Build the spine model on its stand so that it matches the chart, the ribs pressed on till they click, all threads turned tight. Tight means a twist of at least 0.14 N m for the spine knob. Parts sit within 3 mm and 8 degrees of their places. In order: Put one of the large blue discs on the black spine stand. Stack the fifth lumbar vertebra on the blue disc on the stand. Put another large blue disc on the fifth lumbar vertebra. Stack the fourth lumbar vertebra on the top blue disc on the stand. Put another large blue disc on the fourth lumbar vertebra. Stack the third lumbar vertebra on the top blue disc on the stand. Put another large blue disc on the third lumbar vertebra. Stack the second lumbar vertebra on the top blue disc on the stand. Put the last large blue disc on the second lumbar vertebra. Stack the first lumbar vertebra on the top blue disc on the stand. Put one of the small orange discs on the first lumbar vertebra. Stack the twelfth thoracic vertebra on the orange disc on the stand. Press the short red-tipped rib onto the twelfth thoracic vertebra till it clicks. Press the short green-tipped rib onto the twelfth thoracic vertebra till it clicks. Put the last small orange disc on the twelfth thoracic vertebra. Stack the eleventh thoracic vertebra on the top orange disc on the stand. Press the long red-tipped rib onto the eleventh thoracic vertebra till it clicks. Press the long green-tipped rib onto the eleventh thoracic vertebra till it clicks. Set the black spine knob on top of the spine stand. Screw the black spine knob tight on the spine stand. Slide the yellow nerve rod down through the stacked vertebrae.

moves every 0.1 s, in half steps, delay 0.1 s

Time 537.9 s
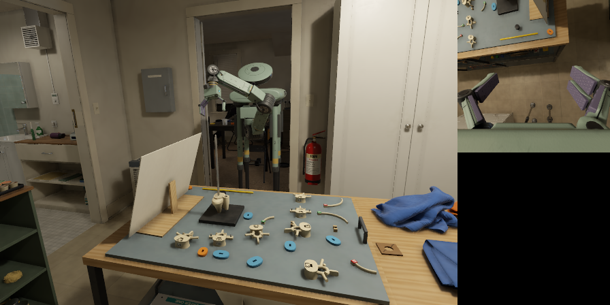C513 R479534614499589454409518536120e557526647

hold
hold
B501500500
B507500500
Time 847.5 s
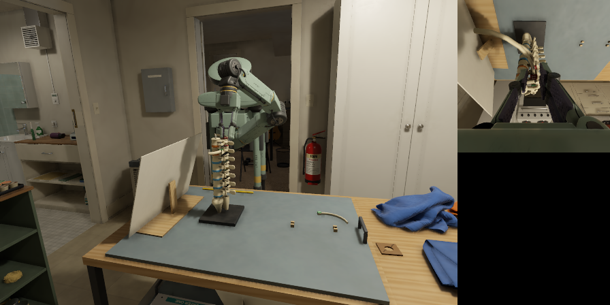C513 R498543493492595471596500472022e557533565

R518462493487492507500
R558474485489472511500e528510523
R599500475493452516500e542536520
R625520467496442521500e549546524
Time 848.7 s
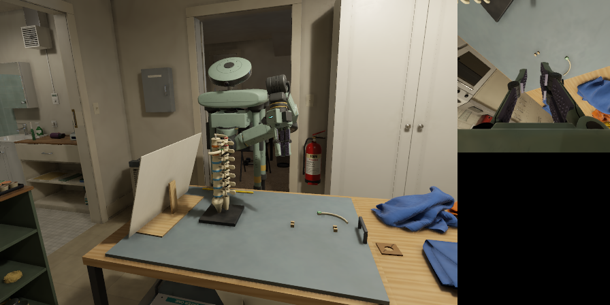C513 R552563481504595469574518565025e574548576

R588606492514440497500
R583606493513442493500
R581606493513442490500
R578606493511444489500
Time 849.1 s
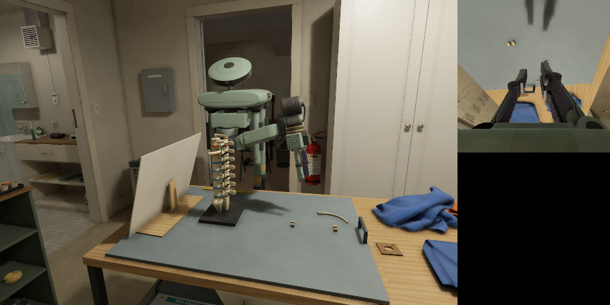C513 R568582479515597482545510589025e575553575

R572602493509448486500
R558586493507458487500
R541560496504470490500
R521530499500484494500
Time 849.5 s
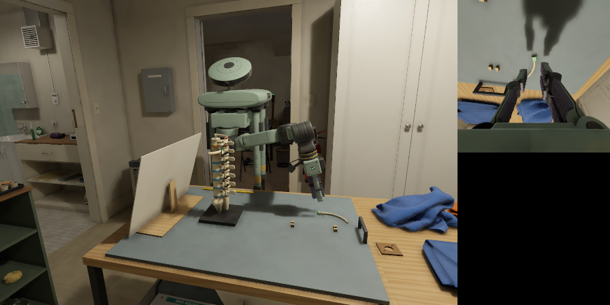C513 R584604478527596498508500600025e573560568

hold
R500498500
hold
hold
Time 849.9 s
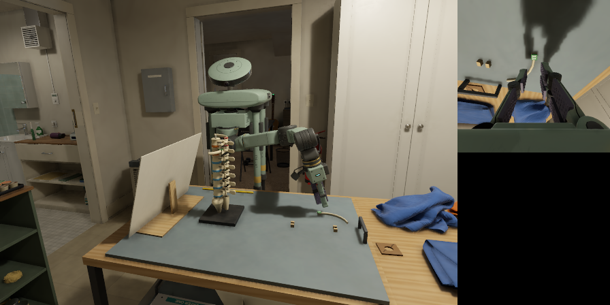C513 R585607478529596498504501600025e573561568

hold
R497510500
R494522500
R493534501503500500500
R493534501
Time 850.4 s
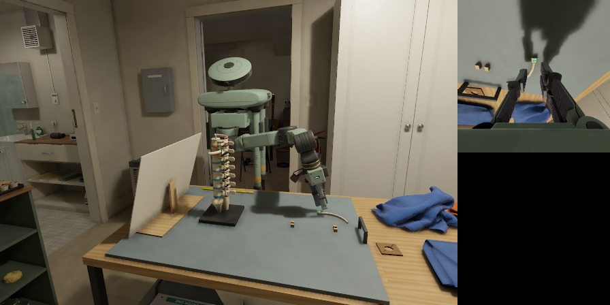C513 R585610478529596498504500600025e574562568

R494530500
R497522500
hold
hold
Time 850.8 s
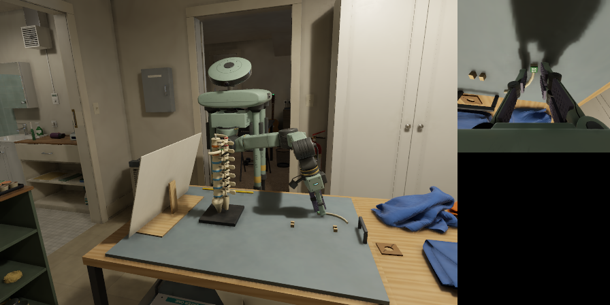C513 R584615478529596499504499600025e574564568

R500500500
R500500500500500500475
hold
hold
hold
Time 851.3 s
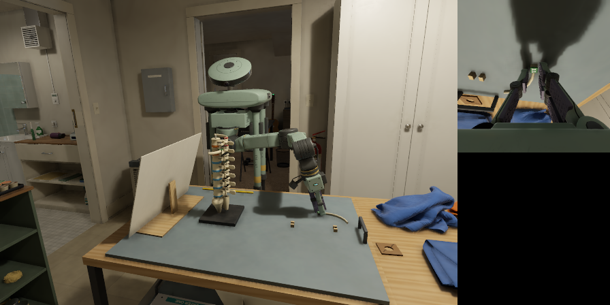C513 R584615478529596499504499600015e574565568

hold
hold
hold
hold
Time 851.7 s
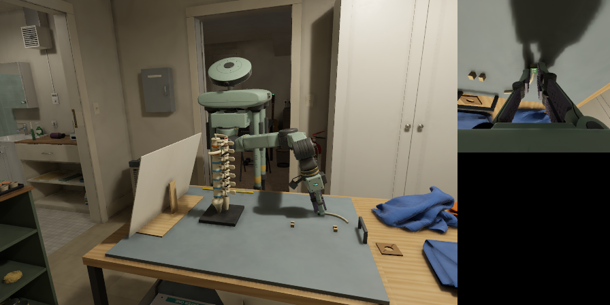C513 R584615478529596499504499600013e574565568

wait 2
R496478499500504500500e500496500
R487452496500510500500
R469420489500522500500
R452402483500534500500
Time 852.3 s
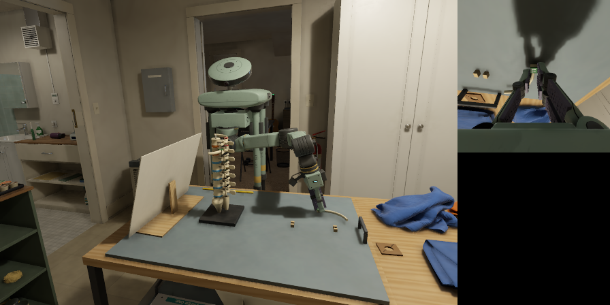C513 R582609478529596498509500600012e573561568

R439394479500542497500
R434396476500548497500
R429394474501552496500
R427394474500554494500
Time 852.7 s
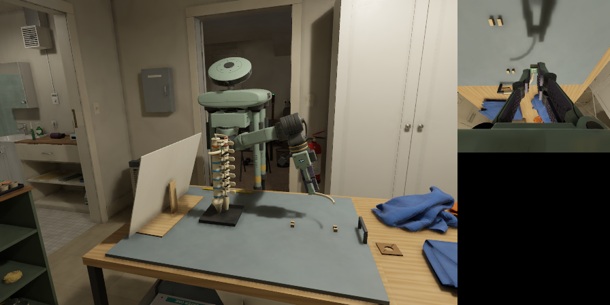C513 R570587473529595489539499592012e568550566

R425398473499554493500
R422402473499554493500
R419404476500556492500
R415406480500556492500
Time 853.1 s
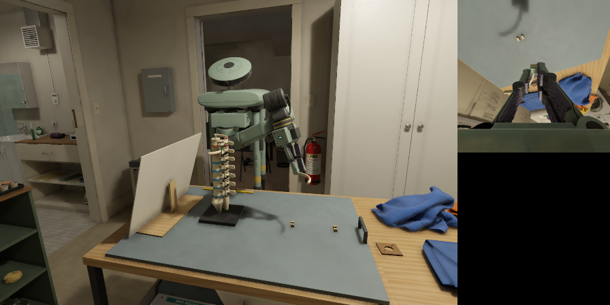C513 R554566468527594477571496570012e560540562

R411412484500556492500
R402414487500558492500
R395424494500558494500
R390432502500558497500
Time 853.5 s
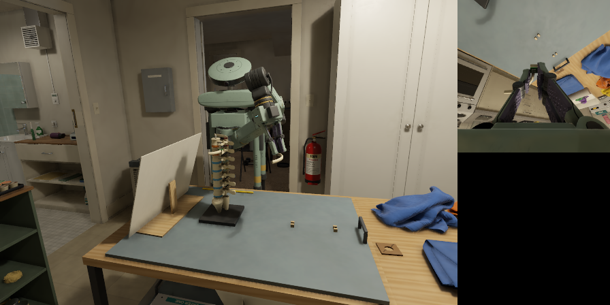C513 R535548465521592468593491536012e550533559

R384448514500558503500
R383464524501554507500e482498484
R380476529501552510500
R385484532500550511500
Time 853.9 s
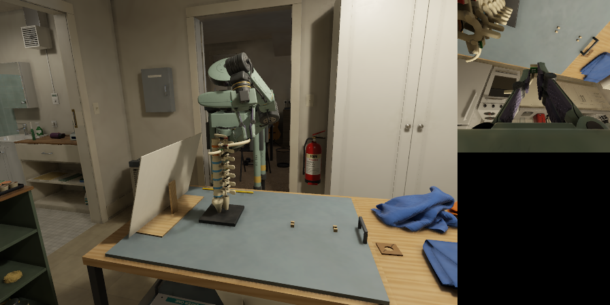C513 R511538468505593463600493496012e545531556

R405492526499540510500
R436500518500528508500
R467502510500516506500
R487502504
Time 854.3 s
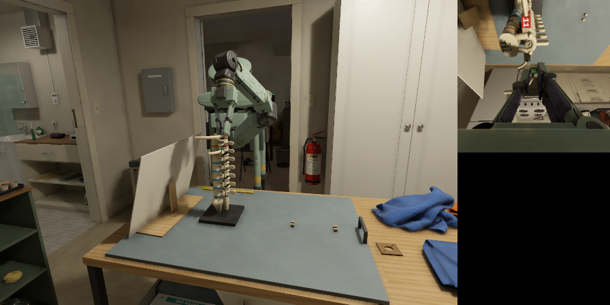C513 R493536473490592463596499470012e544533554

hold
hold
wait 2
R501502499
hold
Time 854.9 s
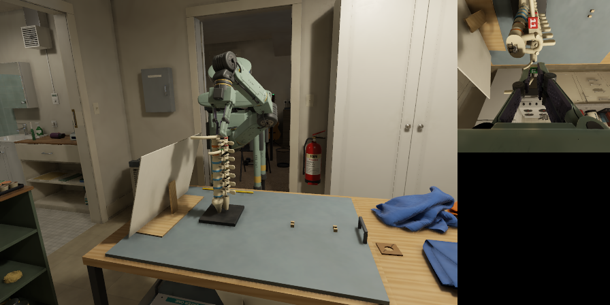C513 R492536474489592463595499470012e545533554

hold
hold
R500506500506500497500
R499510499513502496500
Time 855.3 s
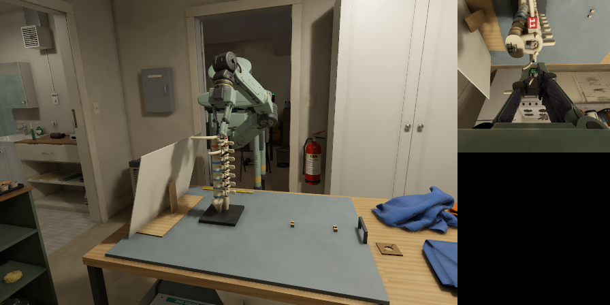C513 R493537474489593464595499470012e544533554

R497512497516502496500
R496510499513502496500
R499506501
hold
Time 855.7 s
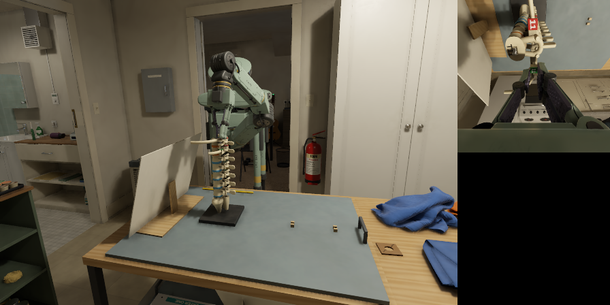C513 R492539473491596472595499468012e540532551

hold
R501500499
hold
R500504500
R500506500
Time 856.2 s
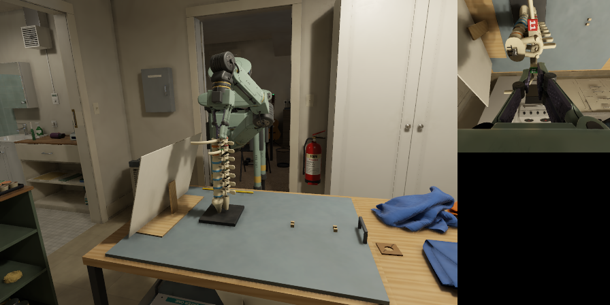C513 R492539473491596472595499468012e540533551

R500508500
R500508500
R500508500
R500506500
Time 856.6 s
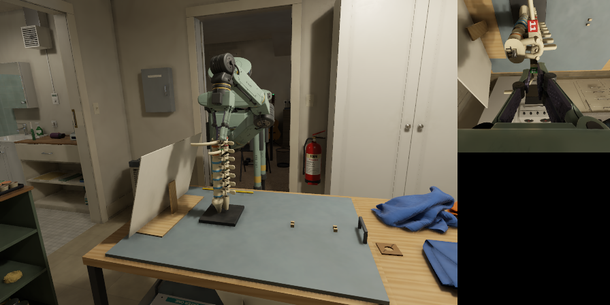C513 R492541473492596472595499468012e541534551

hold
R500502500
hold
hold
R500504500
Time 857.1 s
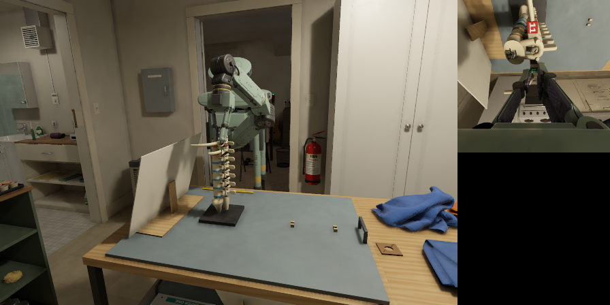C513 R492541473492596472595499468012e541534551

R500508500
R501512499
R501512499
R501516499
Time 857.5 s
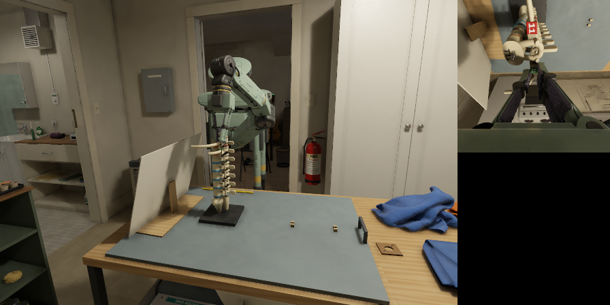C513 R492542473491596472595499468012e542535551

R500518497
R500522497
R501526496
R501530496
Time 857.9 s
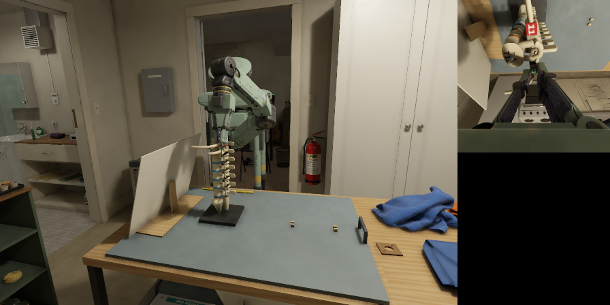C513 R492543473491595471595499468012e543535551

R501532496
R500502497501500499500
R499496496503500500500
R500496497
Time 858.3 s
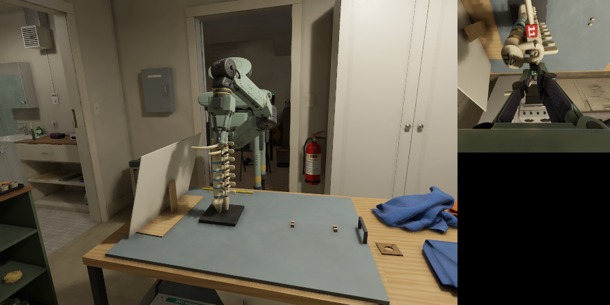C513 R492543473491595471595499468013e542535551

hold
hold
hold
R500498497501496499500
R499498499501496499510
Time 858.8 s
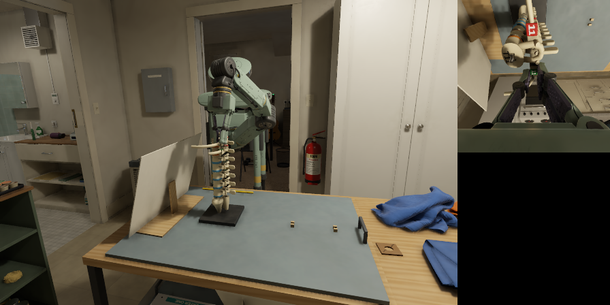C513 R492543473491595472595499468012e542535551

R499498499500496500500
hold
hold
hold
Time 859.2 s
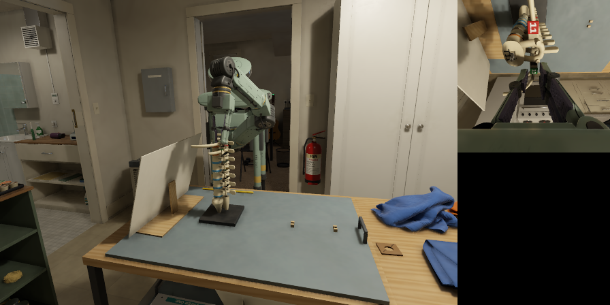C513 R492543473492596472595499470023e542534551

hold
R500476506493500504500
R500454520491498511504
R504442561500494525500
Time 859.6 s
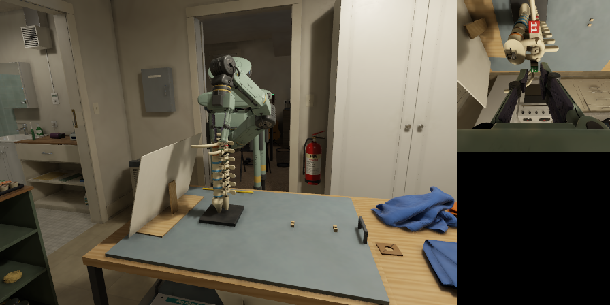C513 R492539475489594469595501470024e543533553

R507450600513492541508
R511454624522490548500
R512460632527492550506
R508486633527496544500
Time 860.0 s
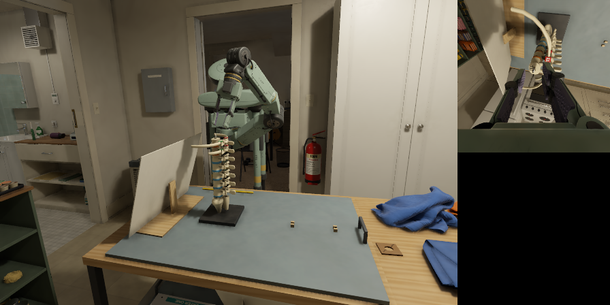C513 R494529498462590478592533479035e557537561

R507518629522504534504
R502562607511514517500e575564555
R500598585501522501500e568562557
R496624564494526489500e551568540
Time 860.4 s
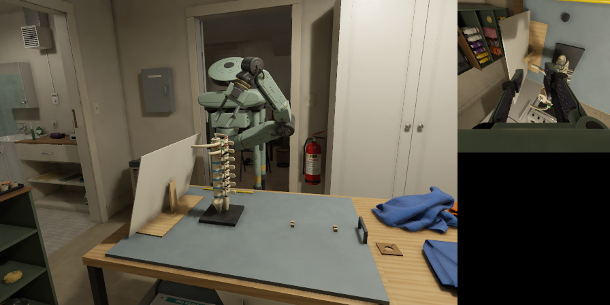C513 R494539520449585487585547476039e572550572

R494634545490530482500e534572517
R493638532487532476500
R494636525486530474500
R494640523485532473500e513564501
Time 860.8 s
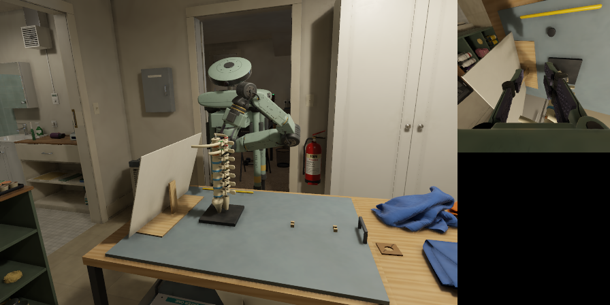C513 R493567528460591488583531454039e578566574

R494638517486532472500e508556500
R494636511486532469500e500546494
R493630510487530470503
R494606508490526476503
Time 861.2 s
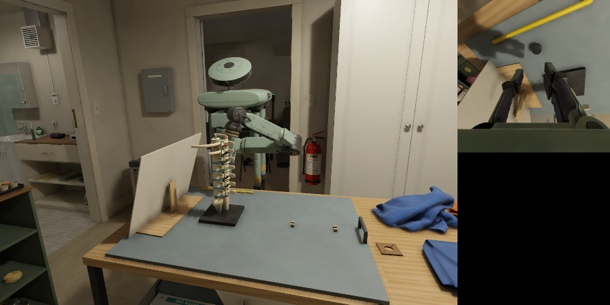C513 R492592530475596486576511436039e579574574

R497578506493520482500
R499540501497510489500
hold
hold
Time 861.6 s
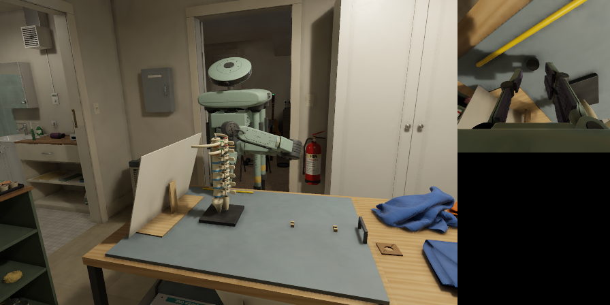C513 R491606531484598485569500428042e578580573

hold
hold
hold
R500518503
R499536504497500500500
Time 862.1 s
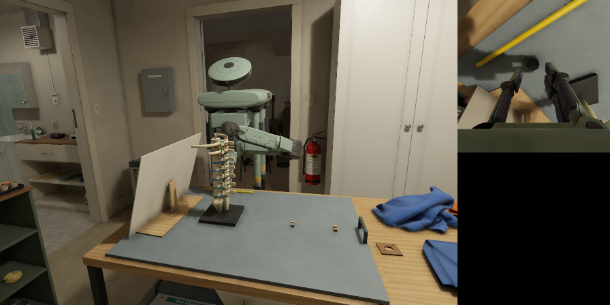C513 R491606531484598485569500428042e578580573

R499542504
R497534503
R499522501
hold
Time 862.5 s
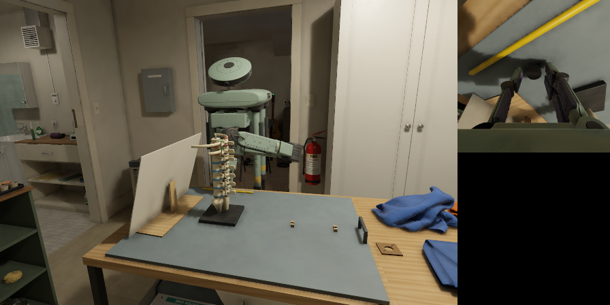C513 R491614532484597484569499428042e579585574

hold
R500500500500500500478
R500500500
hold
hold
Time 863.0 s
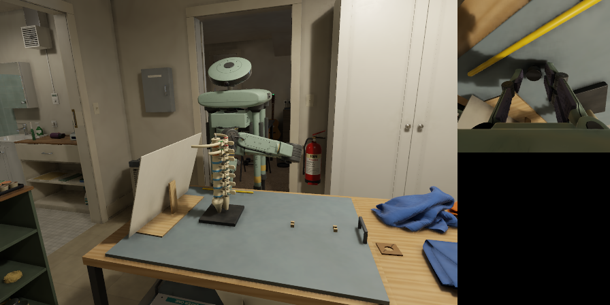C513 R491614532484597484569499428034e579585575

hold
hold
hold
hold
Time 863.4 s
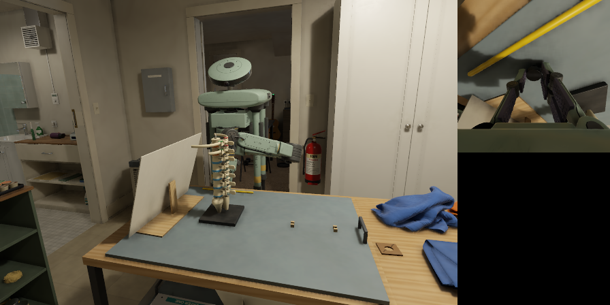C513 R491614532484597484569499428028e579585575

R500500500500500500490
hold
hold
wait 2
R500474500
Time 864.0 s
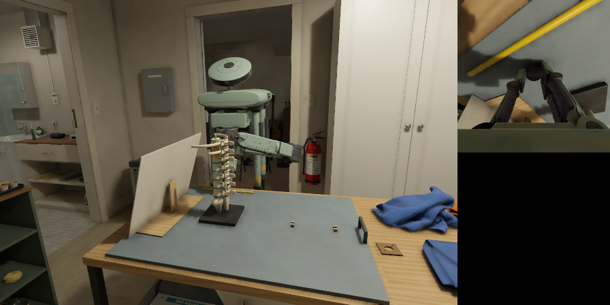C513 R491614532484597484569499428027e579585575

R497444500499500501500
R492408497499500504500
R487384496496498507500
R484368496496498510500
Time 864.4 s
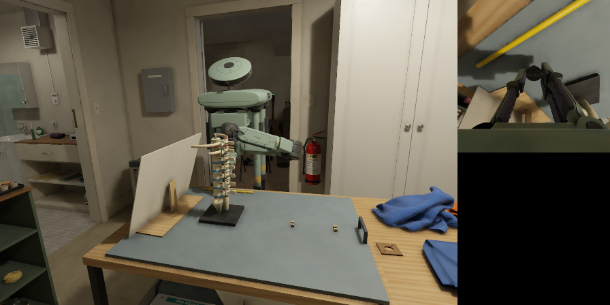C513 R490600531482597483569500428027e578575572

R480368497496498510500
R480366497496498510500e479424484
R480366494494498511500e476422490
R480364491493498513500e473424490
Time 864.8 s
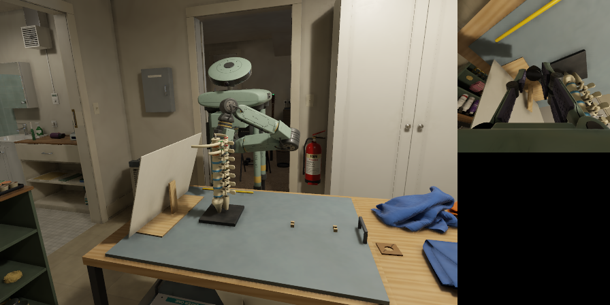C513 R487576531477595479570502429029e574564569

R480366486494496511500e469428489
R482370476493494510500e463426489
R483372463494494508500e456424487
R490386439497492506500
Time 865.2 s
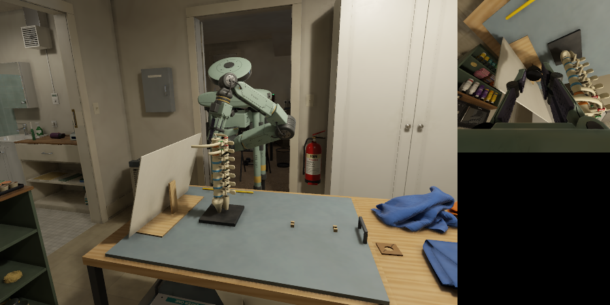C513 R482545527470592474572505431028e565545566

R498406415499488501500
R508442388501484496500
R515480373501482490500
R522508363503480489500
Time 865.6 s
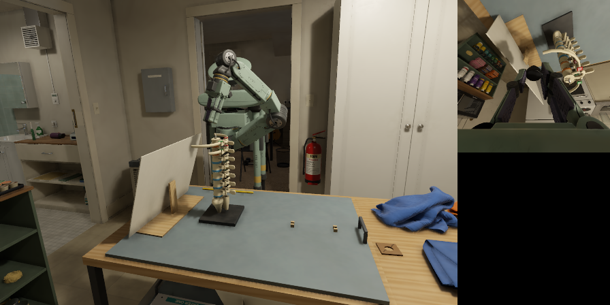C513 R482528510472592473577505437027e553534560

R523518370501480487500
R522520394500484489500
R516516425500488492500
R510510459
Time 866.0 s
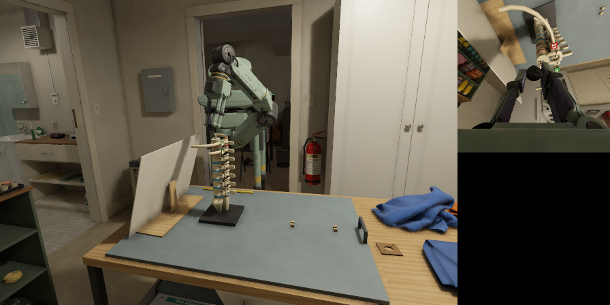C513 R486531486482595473584501446027e542531554

hold
hold
R501502499
hold
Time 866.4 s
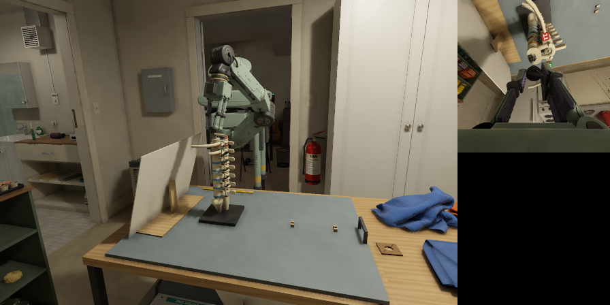C513 R487532483484595473585500448027e542531553

hold
R508504509509500494500
R513508516516500487500
R510508513513500490500
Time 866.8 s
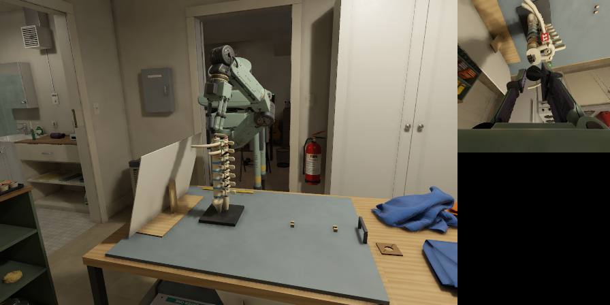C513 R488533484486596476585500448027e540531553

R503504506
hold
hold
hold
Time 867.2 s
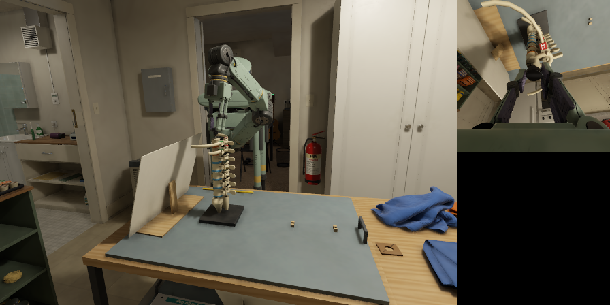C513 R489534485489597480585499448027e539530553

R500504500
R500510500
R500512500
R500498500
R501490499
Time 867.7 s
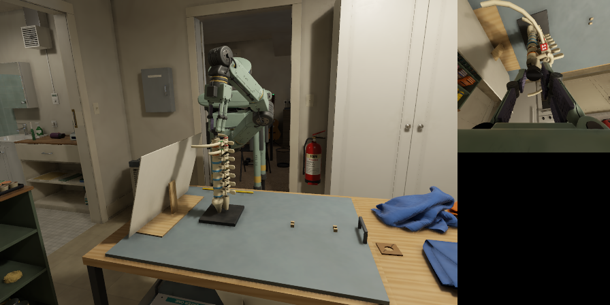C513 R488535485489597480585499448027e540531552

hold
hold
hold
hold
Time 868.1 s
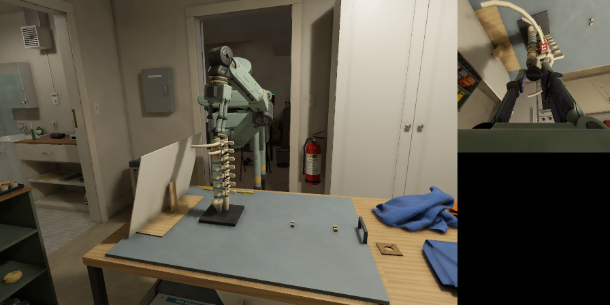C513 R489534485489597480585499448027e539530552

R500496497
R500492500
hold
hold
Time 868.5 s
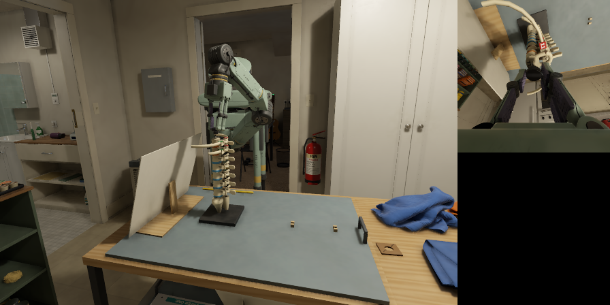C513 R489533485489597480585499448027e539530553

hold
R499502499
R500504497
R500506497
R500508497
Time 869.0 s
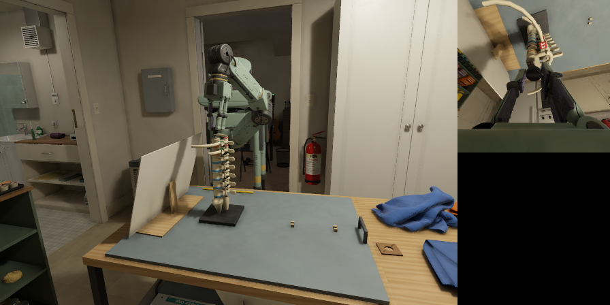C513 R489533485489597480585499448027e539530552

R500510500
R500512500
R500498500
hold
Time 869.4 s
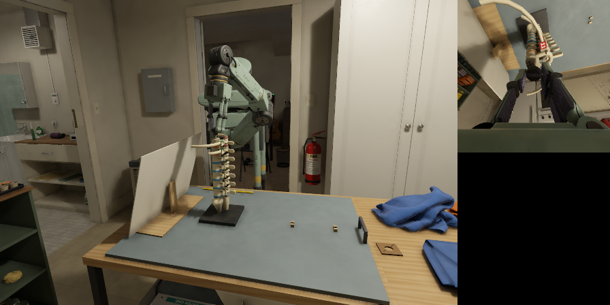C513 R489534484489597479585499448027e540531552

hold
hold
hold
hold
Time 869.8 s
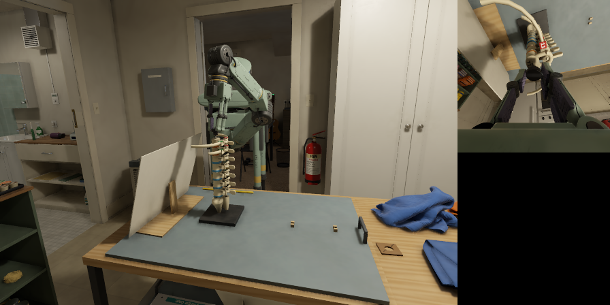C513 R489534484489597480585499448027e539530552

R500494500
R500492500
hold
R500498500
